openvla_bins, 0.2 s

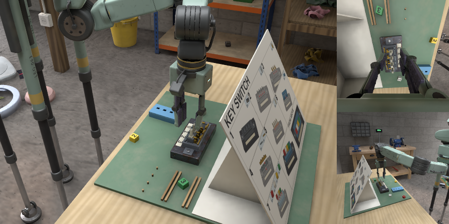R 52 17 872, 1 81 58, -88 -27 39, 35. Base. Camera 642, -1 -81 -59

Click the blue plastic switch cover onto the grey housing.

120 115 145 130 175 163 120 128 128 128
